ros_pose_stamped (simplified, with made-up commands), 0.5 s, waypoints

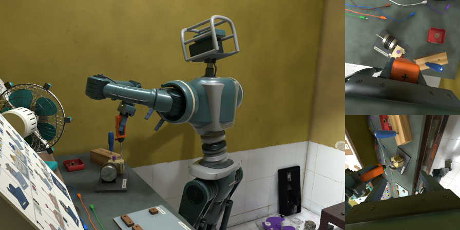R 366 11 1087, 7 71 -70, -6 -70 -71, 90. L 383 228 1095, 15 31 -94, 90 -43 0, 42. Base. Camera -700 1182 1440, 61 -77 -19, -78 -62 3
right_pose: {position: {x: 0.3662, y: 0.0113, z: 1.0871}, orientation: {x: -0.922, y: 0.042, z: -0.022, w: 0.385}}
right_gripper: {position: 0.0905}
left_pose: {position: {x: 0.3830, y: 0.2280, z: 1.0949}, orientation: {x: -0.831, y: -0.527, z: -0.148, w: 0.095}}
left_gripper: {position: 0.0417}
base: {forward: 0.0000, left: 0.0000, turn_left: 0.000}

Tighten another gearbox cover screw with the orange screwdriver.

right_pose: {position: {x: 0.3678, y: 0.0119, z: 1.0862}, orientation: {x: -0.923, y: 0.043, z: -0.022, w: 0.382}}
left_pose: {position: {x: 0.3834, y: 0.2299, z: 1.0847}, orientation: {x: -0.829, y: -0.531, z: -0.147, w: 0.096}}
left_gripper: {position: 0.0317}
base: {forward: 0.0001, left: 0.0001, turn_left: 0.001}
